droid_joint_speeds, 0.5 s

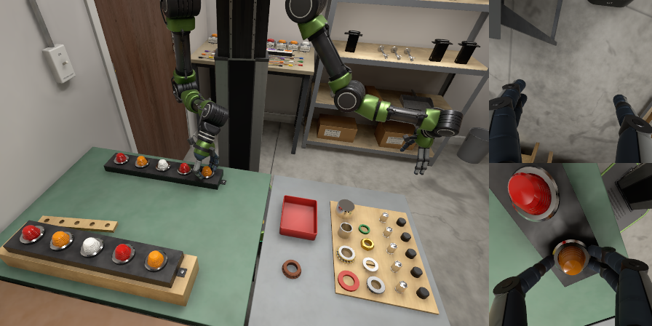R joints -28 -16 121 -34 -86 -121, 381 -130 48, -1 1 -100, -82 57 1, 47, tips 0 -32 144, 12 33 146, -12 32 146. L joints 61 33 62 -37 -112 -70, 294 725 58, 0 0 -100, -100 0 0, 126, tips 0 75 145, 12 -74 147, -12 -74 147. Torso joints 667. Camera 1165 -7 761, -76 2 -65, 1 100 3

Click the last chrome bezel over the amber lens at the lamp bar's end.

[-0.01, 0.00, 0.02, 0.00, -0.02, -0.01, 0.74, 0.000, 0.000, 0.000, 0.000, 0.000, 0.000, 0.000, 0.000, 0.000, 0.00, 0.00, 0.00, 0.00, 0.00, 0.00, 0.00, 0.000, 0.000, 0.000, 0.000, 0.000, 0.000, 0.000, 0.000, 0.000, 0.001]
